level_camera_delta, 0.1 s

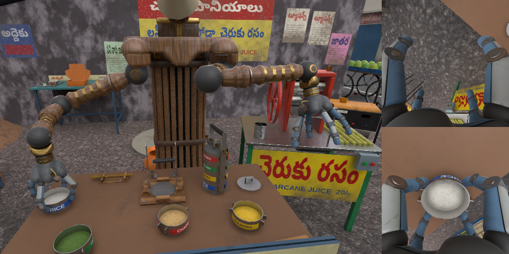R -578 633 769, 0 100 0, -100 0 -3, 115, tips 0 -68 179, 68 0 179, 0 67 178, -67 0 178. L 544 380 839, 25 91 -32, -97 26 -1, 195, tips 0 110 179, 110 0 179, 0 -110 179, -110 0 179. Base. Camera 680, 0 37 93, 100 0 0

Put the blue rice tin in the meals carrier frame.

R500500500500500500482t500506500i491500499m500490499r509500499 L500500500r500500500
